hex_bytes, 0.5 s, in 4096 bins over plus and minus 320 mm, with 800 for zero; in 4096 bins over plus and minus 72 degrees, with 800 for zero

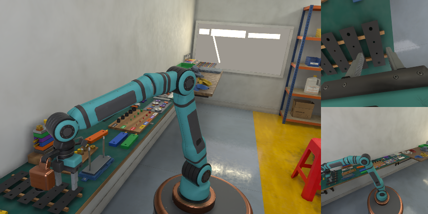R -303 570 754, 0 100 1, 95 0 -30, 56. Base. Camera 1442, 2 32 95, 100 -6 0

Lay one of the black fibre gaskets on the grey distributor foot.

7F68038438008008007E0800800800
